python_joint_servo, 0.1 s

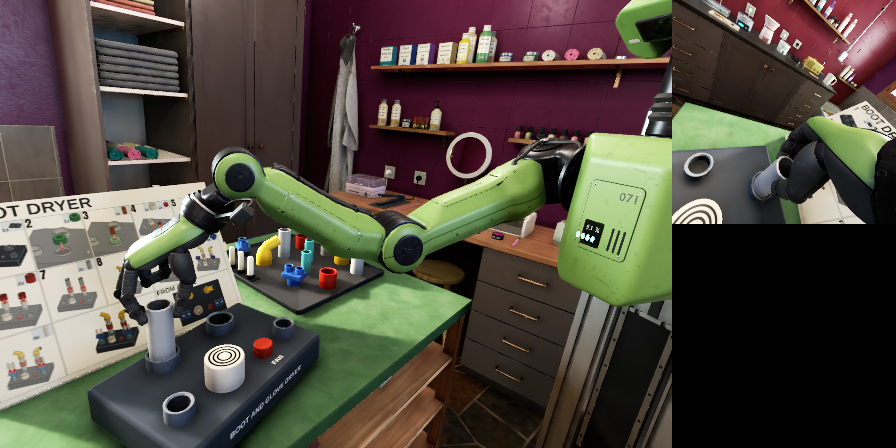R joints 64 -1 56 -81 -1, 755 -141 147, 2 0 -100, 100 4 2, 26, tips 15 27 124, 23 68 125, 5 68 125, -10 43 56. Torso joints 647. Base. Camera 683 359 431, -32 -90 -30, -95 32 7
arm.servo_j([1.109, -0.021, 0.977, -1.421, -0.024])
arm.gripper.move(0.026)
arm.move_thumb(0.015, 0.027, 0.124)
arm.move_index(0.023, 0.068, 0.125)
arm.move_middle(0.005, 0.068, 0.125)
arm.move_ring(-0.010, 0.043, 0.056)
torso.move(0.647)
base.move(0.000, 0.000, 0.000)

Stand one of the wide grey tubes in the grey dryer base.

arm.servo_j([1.098, -0.021, 0.964, -1.402, -0.024])
arm.gripper.move(0.011)
arm.move_thumb(0.018, 0.058, 0.113)
arm.move_index(0.021, 0.052, 0.120)
arm.move_middle(0.006, 0.052, 0.119)
